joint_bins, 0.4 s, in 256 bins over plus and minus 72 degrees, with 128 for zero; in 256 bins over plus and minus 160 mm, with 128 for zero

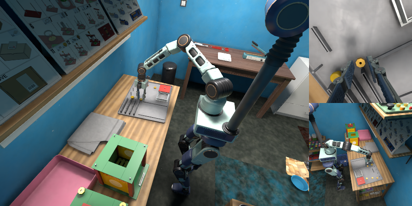R joints 49 67 43 88 -56 48 -66, 548 -188 36, 1 1 -100, -99 14 -1, 36. Torso joints 423. Base. Camera 209 768 928, 16 -71 -68, -96 -28 7

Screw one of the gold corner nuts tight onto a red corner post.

128 129 127 127 128 128 128 17 128 128 128 128
